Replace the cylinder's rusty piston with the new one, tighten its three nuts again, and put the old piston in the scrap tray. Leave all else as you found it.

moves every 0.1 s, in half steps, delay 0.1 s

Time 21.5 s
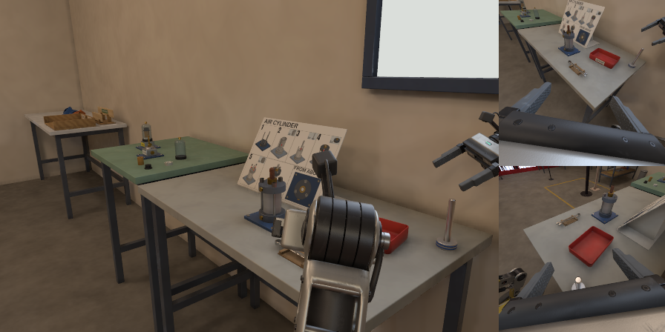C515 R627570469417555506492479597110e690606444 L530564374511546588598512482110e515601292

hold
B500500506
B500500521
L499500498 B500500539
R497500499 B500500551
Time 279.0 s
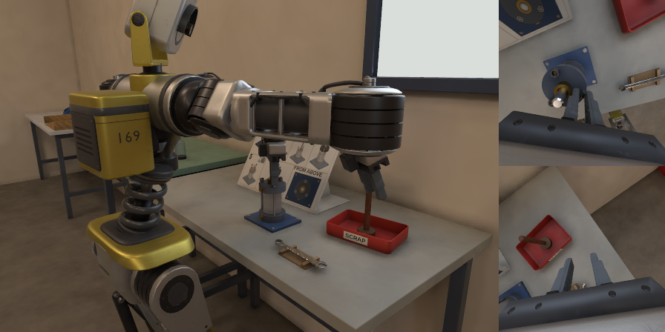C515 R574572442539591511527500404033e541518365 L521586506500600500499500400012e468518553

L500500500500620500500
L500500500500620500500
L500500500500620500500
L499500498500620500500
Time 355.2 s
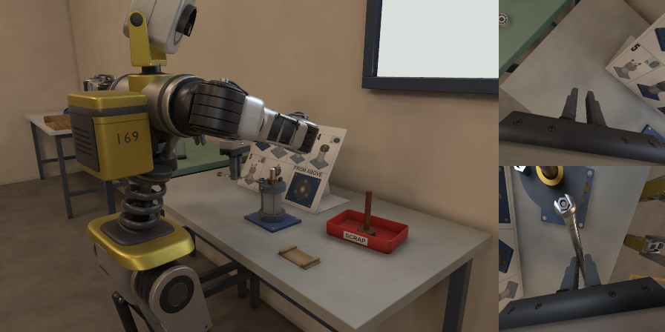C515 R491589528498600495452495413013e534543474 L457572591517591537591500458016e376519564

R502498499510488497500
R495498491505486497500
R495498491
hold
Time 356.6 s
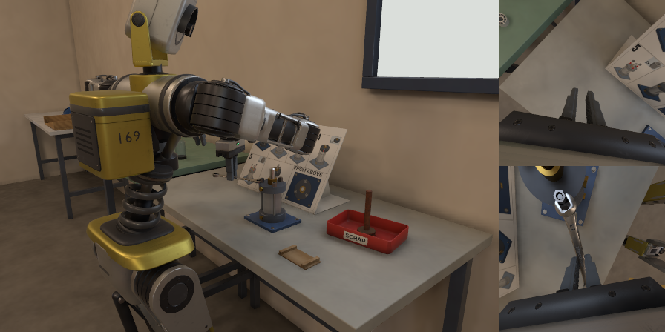C515 R488588527500600500458500409012e535543473 L457573591517591537591500458016e376519564

hold
hold
R498500501
R494500501
R490500503
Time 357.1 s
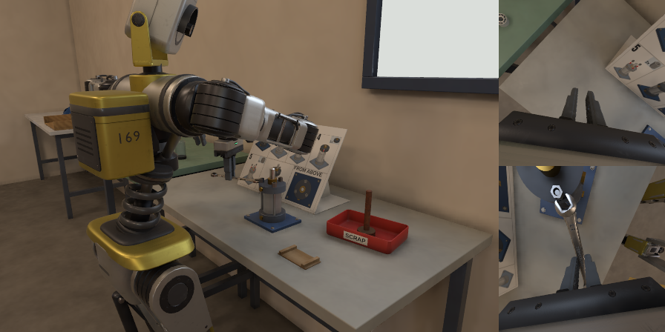C515 R487588528500600500458500409012e534543474 L457573591517591537591500458016e376519564

R490500503
R491498500501498502500
R493498490501490502500
R494500480500478500500
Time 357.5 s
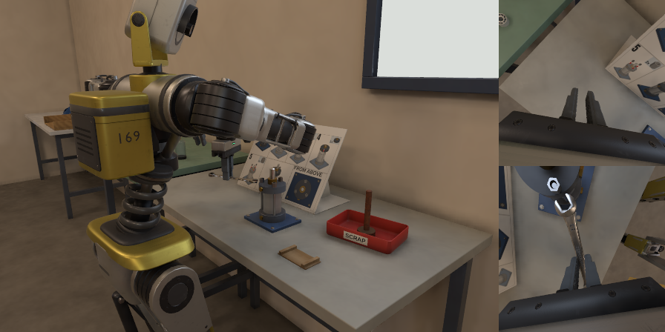C515 R485588528500600500459500409012e532544475 L457573591517591537591500458016e376519564

R493500465499462498500
R493500452500452500500
R499500446498450501500
R502500452498454501500
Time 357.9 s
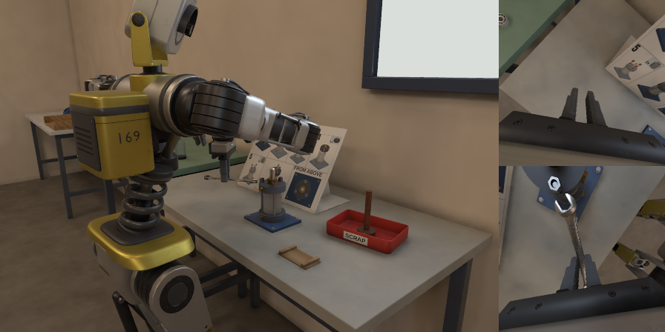C515 R483588521500600501483501401012e536544472 L457573591517591537591500458016e376519564

R503498467500466500500
R504500482499482498500
hold
R502500499500498500500
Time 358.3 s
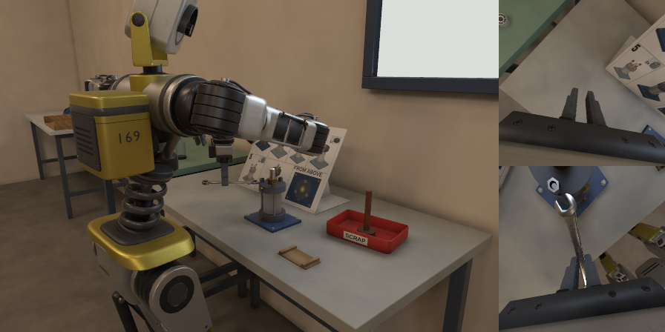C515 R484588513500600500509500400012e540543468 L457573591517591537591500458016e376519564

hold
hold
R502498504
R505498506
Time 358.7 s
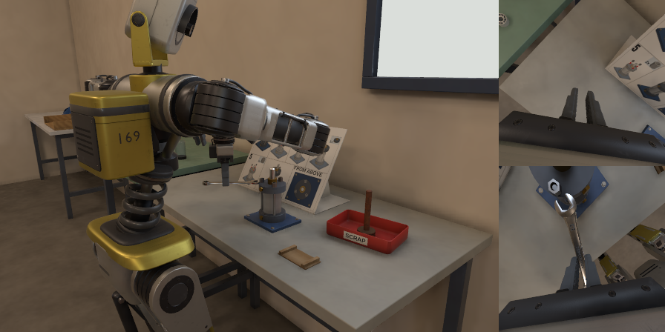C515 R484588513500600500510500401012e540543468 L457573591517591537591500458016e376519564

R508500503
R512500496500498500500
R514500484500484500500
R516500471500470500500
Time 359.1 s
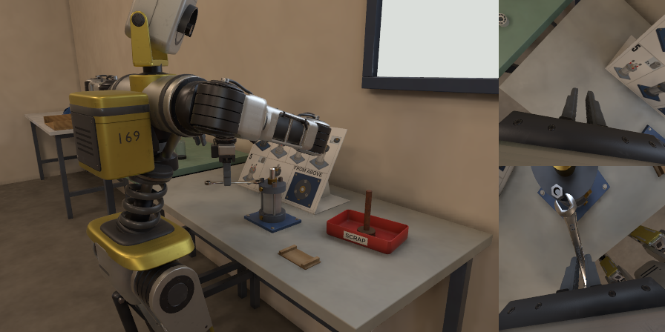C515 R486588514500600500511500401012e541543467 L457573591517591537591500458016e376519564

R518500466499466498500
R519500467499466498500
R521500471499468498500
R521500475499470498500
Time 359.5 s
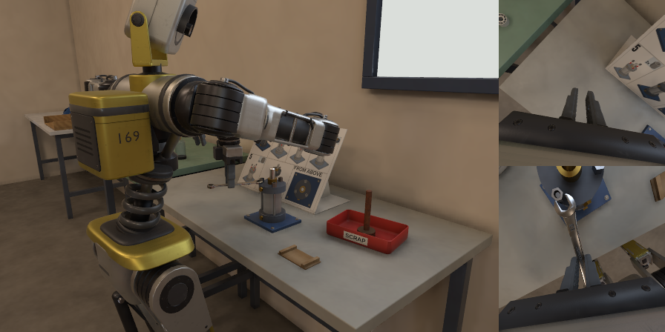C515 R488588507499600500536501407012e545542463 L457573591517591537591500458016e376519564

R520500483499474498500
R519500492499482498500
R514500501499490498500
R510500506499496498500
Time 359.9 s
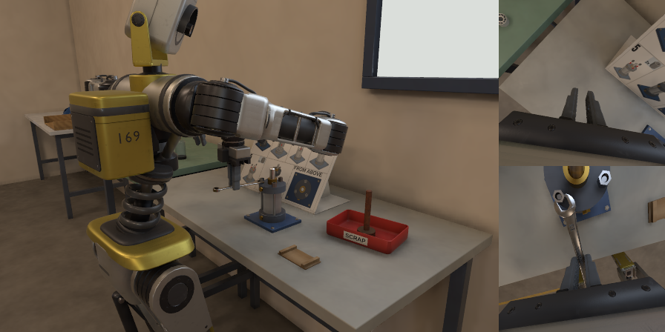C515 R492588503499600500554500416012e548541459 L457573591517591537591500458016e376519564

R508500507499496498500
R508500503500492500500
hold
R503500501502498499500
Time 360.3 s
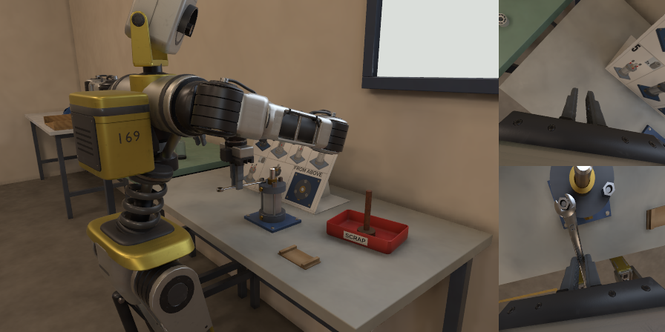C515 R493588504500600499558499419012e549540459 L457573591517591537591500458016e376519564

R502500504
hold
hold
R498498505500504500500
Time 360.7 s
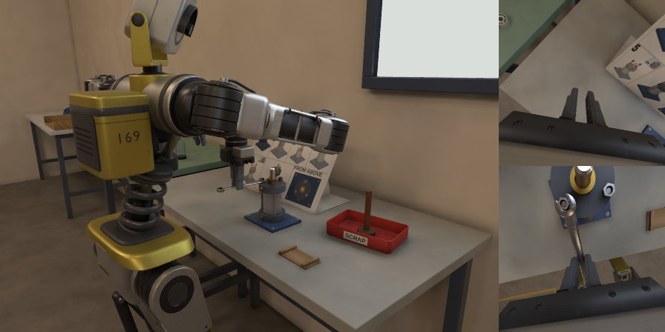C515 R494588504500600499559500419012e549540458 L457573591517591537591500458016e376519564

R494498510500506500500
R492500515502508499500
R488500520502508499500
R489500522503506501500
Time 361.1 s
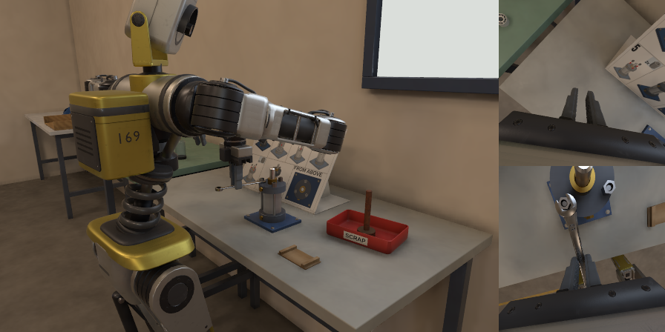C515 R493588505500600499555499416012e548540460 L457573591517591537591500458016e376519564

R487498527504508503500
R484498533506508503500
R481498537509508504500
hold
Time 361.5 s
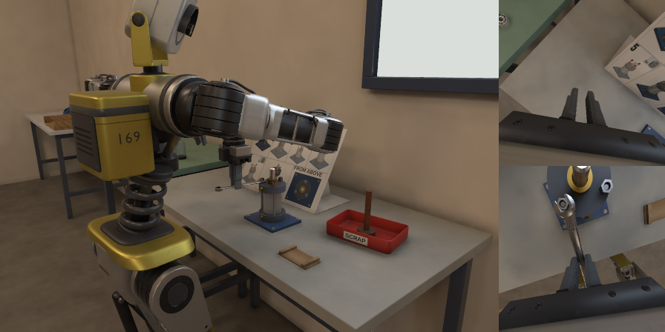C515 R493588505502600495551495414013e546540462 L457572590517591537591501458016e376519564

R484498533510504506500
R484498533
hold
hold
R484498533512504505500
